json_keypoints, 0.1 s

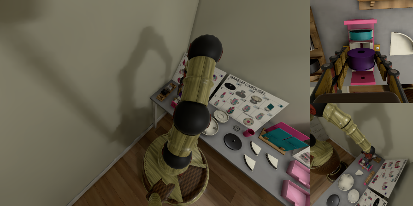R 318 -484 111, 0 0 -100, -100 -4 0, 56. Base. Camera 26 136 932, 40 -38 -83, -69 -72 0
{"arm": {"points": [318.4, -484.7, 231.0, 356.4, -482.8, 111.0, 280.0, -486.0, 111.1]}, "base": [0.0, 0.0, 0.000]}

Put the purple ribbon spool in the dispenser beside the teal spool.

{"arm": {"points": [317.7, -485.5, 215.9, 353.8, -483.7, 95.8, 281.2, -486.7, 95.9]}, "base": [-0.1, -0.1, 0.000]}
